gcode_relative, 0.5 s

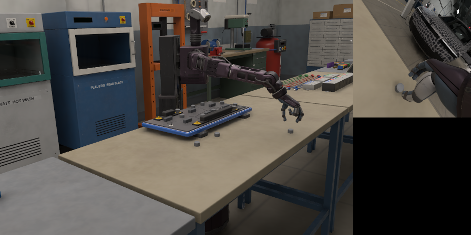R 538 -551 63, 0 0 -100, 98 -17 0, 38, tips 13 14 104, 20 65 105, 5 65 105, -8 34 55, -18 33 50. Base. Camera 310 -2027 468, -18 95 -26, 98 18 -3

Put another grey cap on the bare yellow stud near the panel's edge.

G91 G1 X0.8 Y0.9 Z-42.8 A0.0 B0.1 C-0.6 S34.5
M100 (thumb) 0.1 -1.2 0.0
M100 (index) 0.0 -1.0 0.0
M100 (middle) 0.0 -0.9 0.0
